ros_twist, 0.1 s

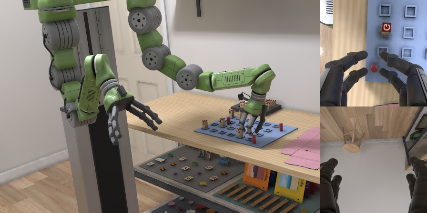R 566 -239 1083, 71 0 -71, 0 100 0, 126, tips 18 -74 147, 18 74 147, -18 74 147, -18 -74 147. L 450 403 865, -29 -2 -96, -6 100 0, 21, tips 18 19 146, 18 -19 147, -18 -19 146, -18 19 147. Base. Camera 1615 -940 1518, -76 58 -28, 63 77 -10

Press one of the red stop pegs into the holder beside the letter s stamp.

right_twist: {linear: {x: 0.000, y: 0.000, z: 0.000}, angular: {x: 0.00, y: 0.00, z: 0.00}}
right_gripper: {position: 0.126}
right_thumb: {thumb_x: 0.000, thumb_y: 0.000, thumb_z: 0.000}
right_index: {index_x: 0.000, index_y: 0.000, index_z: 0.000}
right_middle: {middle_x: 0.000, middle_y: 0.000, middle_z: 0.000}
right_ring: {ring_x: 0.000, ring_y: 0.000, ring_z: 0.000}
left_twist: {linear: {x: 0.003, y: 0.004, z: -0.041}, angular: {x: 0.00, y: 0.00, z: 0.00}}
left_gripper: {position: 0.021}
left_thumb: {thumb_x: 0.000, thumb_y: 0.000, thumb_z: 0.000}
left_index: {index_x: 0.000, index_y: 0.000, index_z: 0.000}
left_middle: {middle_x: 0.000, middle_y: 0.000, middle_z: 0.000}
left_ring: {ring_x: 0.000, ring_y: 0.000, ring_z: 0.000}
cmd_vel: {linear: {x: 0.000, y: 0.000}, angular: {z: 0.00}}
